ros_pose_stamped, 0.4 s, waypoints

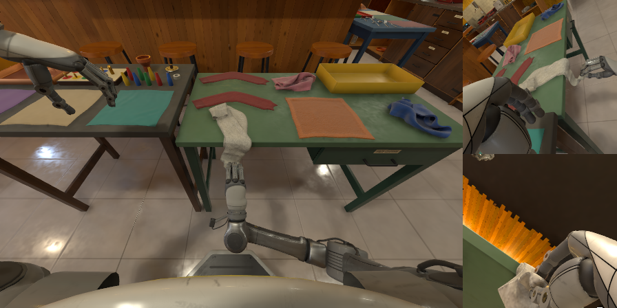R 459 -1 734, 100 0 -9, 9 0 100, 0, tips 19 49 131, 24 63 135, 6 61 134, -11 59 131. L 461 343 999, 0 0 -100, -50 87 0, 69, tips 12 -8 134, 25 -94 135, 7 -93 135, -11 -94 131. Base. Head 0 50. Camera 130 2 1208, 64 0 -77, 0 -100 0
right_pose: {position: {x: 0.4592, y: -0.0012, z: 0.7341}, orientation: {x: 0.520, y: 0.522, z: 0.478, w: 0.479}}
right_gripper: {position: 0.0000}
right_thumb: {thumb_x: 0.0186, thumb_y: 0.0494, thumb_z: 0.1314}
right_index: {index_x: 0.0242, index_y: 0.0632, index_z: 0.1347}
right_middle: {middle_x: 0.0063, middle_y: 0.0613, middle_z: 0.1337}
right_ring: {ring_x: -0.0110, ring_y: 0.0592, ring_z: 0.1311}
left_pose: {position: {x: 0.4612, y: 0.3427, z: 0.9992}, orientation: {x: -0.257, y: 0.966, z: 0.000, w: 0.001}}
left_gripper: {position: 0.0692}
left_thumb: {thumb_x: 0.0116, thumb_y: -0.0081, thumb_z: 0.1341}
left_index: {index_x: 0.0250, index_y: -0.0937, index_z: 0.1355}
left_middle: {middle_x: 0.0066, middle_y: -0.0934, middle_z: 0.1354}
left_ring: {ring_x: -0.0115, ring_y: -0.0942, ring_z: 0.1314}
base: {forward: 0.0000, left: 0.0000, turn_left: 0.000}
head: {pan: -0.002, tilt: 0.871}

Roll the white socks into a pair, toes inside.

right_pose: {position: {x: 0.4589, y: -0.0008, z: 0.7734}, orientation: {x: 0.519, y: 0.522, z: 0.479, w: 0.478}}
right_thumb: {thumb_x: 0.0185, thumb_y: 0.0571, thumb_z: 0.1284}
right_index: {index_x: 0.0231, index_y: 0.0556, index_z: 0.1318}
right_middle: {middle_x: 0.0062, middle_y: 0.0598, middle_z: 0.1331}
right_ring: {ring_x: -0.0110, ring_y: 0.0600, ring_z: 0.1311}
left_pose: {position: {x: 0.4615, y: 0.3428, z: 0.9983}, orientation: {x: -0.256, y: 0.967, z: 0.001, w: 0.002}}
left_gripper: {position: 0.0693}
left_thumb: {thumb_x: 0.0114, thumb_y: -0.0077, thumb_z: 0.1340}
left_index: {index_x: 0.0250, index_y: -0.0941, index_z: 0.1355}
left_middle: {middle_x: 0.0065, middle_y: -0.0933, middle_z: 0.1355}
left_ring: {ring_x: -0.0114, ring_y: -0.0947, ring_z: 0.1313}
base: {forward: -0.0001, left: 0.0000, turn_left: 0.000}
